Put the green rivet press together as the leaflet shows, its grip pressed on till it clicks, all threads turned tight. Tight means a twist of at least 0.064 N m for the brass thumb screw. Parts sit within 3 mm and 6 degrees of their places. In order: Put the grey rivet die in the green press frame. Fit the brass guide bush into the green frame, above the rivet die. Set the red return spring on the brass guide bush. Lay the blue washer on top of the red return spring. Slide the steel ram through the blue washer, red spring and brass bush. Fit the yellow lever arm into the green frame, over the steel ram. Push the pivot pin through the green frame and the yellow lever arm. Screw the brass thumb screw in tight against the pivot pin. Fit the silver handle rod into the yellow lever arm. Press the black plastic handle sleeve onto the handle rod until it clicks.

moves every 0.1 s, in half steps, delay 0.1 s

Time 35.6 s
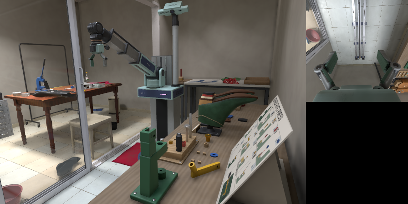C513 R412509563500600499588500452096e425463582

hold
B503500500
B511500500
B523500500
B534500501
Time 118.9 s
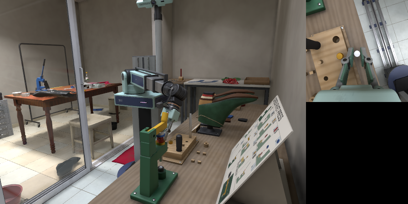C513 R506585465463583458428503569017e517537511

R488420484486504467500
R476414474484504461500
R467416463482506458500
R456426450482506458500
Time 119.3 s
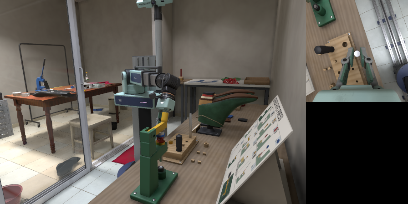C513 R503572461479585452432522570017e506525512

R452436441484506457500
R447446434484506457500
R445454431482506458500
R442462428481506456500
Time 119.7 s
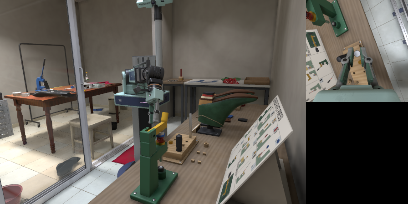C513 R495562450499583445443545569017e490517506

R441468426481506456500
R442472424483506455500
R443476421484506457500
R444480420482506458500
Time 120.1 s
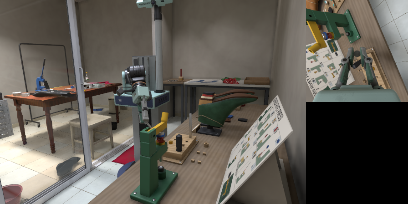C513 R485557438518575437460564565017e473517499

R444482418482508458500
R445486417482508458500
R448490414484506457500
R454492411484506457500
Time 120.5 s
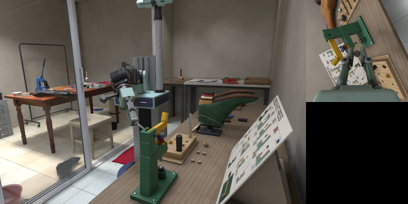C513 R475555422534560428483579559017e458521489

R461494408483506455500
R469496406483506455500
R481498403481506456500
R503500408482506458500
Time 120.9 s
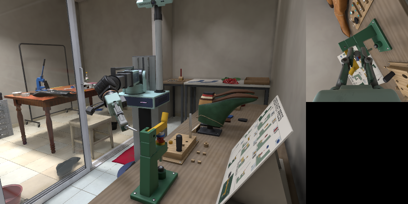C513 R470554408544545422504585552017e447529477

R523500418484506461500
R535500439488506470500
R537498461493504481500
R526498481
